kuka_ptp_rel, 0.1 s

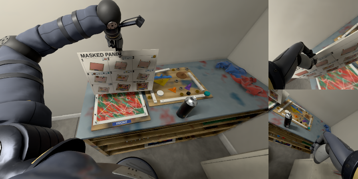R joints 45 119 -37 110 126 -59 -22, 376 -482 1244, 0 0 -100, 94 34 0, 0, tips 21 44 80, 18 46 124, 6 44 74, -10 40 66, -22 39 60. L joints 102 54 -81 112 64 -101 80, 545 273 1231, 3 1 -100, -87 -49 -4, 0, tips 15 -36 123, 24 -49 125, 4 -50 124, -11 -43 56, -22 -42 51. Torso joints 790. Base. Head 21 49. Camera 123 28 1498, 61 24 -75, 36 -93 0

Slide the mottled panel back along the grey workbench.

R: PTP_REL {A1 0.09, A2 0.08, A3 -0.06, A4 0.07, A5 0.04, A6 0.01, A7 -0.02}
L: PTP_REL {A1 -0.51, A2 0.26, A3 -0.09, A4 -3.20, A5 -0.92, A6 1.76, A7 -2.60}
